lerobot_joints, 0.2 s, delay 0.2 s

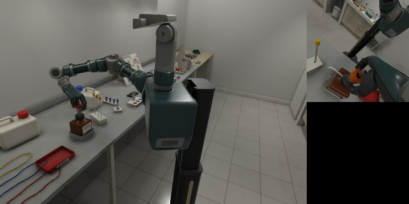R joints 106 57 -118 68 126 -109 -141, 475 -385 206, 0 -1 -100, -87 50 0, 54, tips 16 11 124, 24 79 125, 6 80 125, -10 41 59, -22 40 53. Torso joints 709. Base. Camera 179 655 745, -13 -89 -43, -99 11 5
{"j1.pos": 106.1, "j2.pos": 56.9, "j3.pos": -118.4, "j4.pos": 67.9, "j5.pos": 125.9, "j6.pos": -109.3, "j7.pos": -140.7, "grip.pos": 56, "thumb_x.pos": 15.7, "thumb_y.pos": 10.6, "thumb_z.pos": 124.3, "index_x.pos": 23.7, "index_y.pos": 79.3, "index_z.pos": 125.2, "middle_x.pos": 6.4, "middle_y.pos": 79.6, "middle_z.pos": 125.4, "ring_x.pos": -9.9, "ring_y.pos": 41.5, "ring_z.pos": 58.9, "little_x.pos": -22.0, "little_y.pos": 40.1, "little_z.pos": 53.5, "t1.pos": 709.2, "forward.pos": 0.0, "left.pos": 0.0, "turn_left.pos": 0.0}

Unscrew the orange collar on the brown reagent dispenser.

{"j1.pos": 110.7, "j2.pos": 69.2, "j3.pos": -119.8, "j4.pos": 74.9, "j5.pos": 135.7, "j6.pos": -88.3, "j7.pos": -101.2, "grip.pos": 60, "thumb_x.pos": 15.3, "thumb_y.pos": 10.0, "thumb_z.pos": 124.3, "index_x.pos": 23.6, "index_y.pos": 82.5, "index_z.pos": 125.1, "middle_x.pos": 6.3, "middle_y.pos": 83.3, "middle_z.pos": 125.2, "ring_x.pos": -9.9, "ring_y.pos": 40.3, "ring_z.pos": 65.0, "little_x.pos": -21.2, "little_y.pos": 39.2, "little_z.pos": 58.9, "t1.pos": 707.7, "forward.pos": 0.0, "left.pos": -0.1, "turn_left.pos": 0.0}
